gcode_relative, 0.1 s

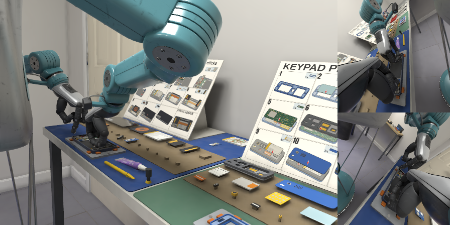R 312 -9 12, 0 2 -100, -2 100 2, 0, tips 17 36 107, 19 53 108, 6 43 68. L 288 103 42, 0 0 -100, -59 81 0, 0, tips 21 -44 80, 17 -48 124, 6 -44 75. Base. Camera 24 -680 252, 61 77 -19, 78 -62 4

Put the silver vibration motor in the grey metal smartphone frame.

T1 G91 G1 X-0.8 Y-0.7 Z-2.1
